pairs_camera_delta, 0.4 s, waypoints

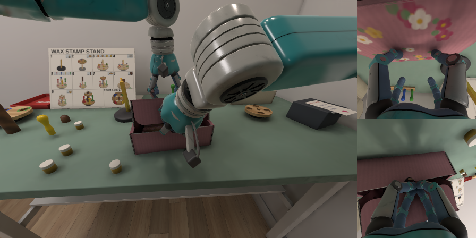R -22 16 308, -34 35 87, -71 -70 0, 3, tips 0 -8 120, 8 0 123, 0 8 122, -6 0 122. L -40 -79 396, 1 77 64, -65 49 -58, 79, tips 0 46 123, 43 0 123, 0 -46 123, -46 0 123. Base. Head -3 30. Camera 1108, 0 -87 -50

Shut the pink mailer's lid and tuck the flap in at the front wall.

R: position x=+2 y=+0 z=-5 rotation rx=-8.2 ry=+0.5 rz=-0.7 grip=-3 thumb thumb_x=+0 thumb_y=+2 thumb_z=-1 index index_x=-2 index_y=+0 index_z=-1 middle middle_x=+0 middle_y=-4 middle_z=-2 ring ring_x=+0 ring_y=+0 ring_z=+0 | L: position x=+1 y=+5 z=+1 rotation rx=+0.0 ry=+0.1 rz=+0.2 grip=+2 thumb thumb_x=+0 thumb_y=+2 thumb_z=+0 index index_x=+17 index_y=+0 index_z=+0 middle middle_x=+0 middle_y=+0 middle_z=+0 ring ring_x=-1 ring_y=+0 ring_z=+0 | base forward=+0 left=+0 turn_left=+0.0
